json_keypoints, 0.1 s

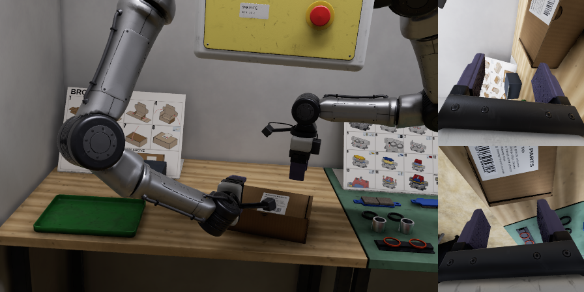R 296 -77 183, 0 1 -100, 99 -12 0, 70. L 164 75 151, 98 -12 -15, -15 2 -99, 70. Base. Camera -938 -27 664, 93 13 -33, 16 -99 6
{"right": {"points": [296.7, -77.6, 303.1, 251.5, -71.6, 183.2, 341.2, -82.1, 182.9]}, "left": {"points": [46.5, 89.3, 169.2, 157.3, 76.2, 106.1, 171.1, 74.1, 195.1]}, "base": [0.0, 0.0, 0.000]}

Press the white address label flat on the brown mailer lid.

{"right": {"points": [297.2, -64.8, 285.1, 251.9, -58.9, 165.3, 341.5, -69.4, 164.9]}, "left": {"points": [46.2, 89.3, 169.1, 157.0, 76.3, 106.0, 170.8, 74.2, 195.0]}, "base": [0.0, -0.1, 0.000]}
